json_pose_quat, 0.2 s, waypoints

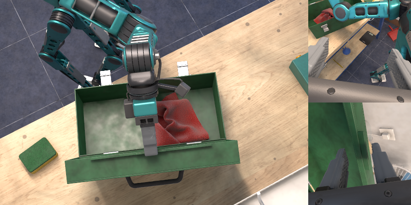R 482 -594 330, 31 -70 -64, 26 -59 76, 39. L 291 69 456, -8 -84 -54, -97 20 -16, 94. Camera 623 -842 1463, -14 29 -95, 95 30 -5
{"right": {"position": [0.482, -0.594, 0.330], "rotation": [0.413, 0.888, 0.186, 0.086], "gripper": 0.039}, "left": {"position": [0.291, 0.069, 0.456], "rotation": [0.321, 0.525, -0.703, 0.356], "gripper": 0.094}}

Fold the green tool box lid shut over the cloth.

{"right": {"position": [0.493, -0.622, 0.303], "rotation": [0.412, 0.889, 0.181, 0.088]}, "left": {"position": [0.291, 0.069, 0.455]}}
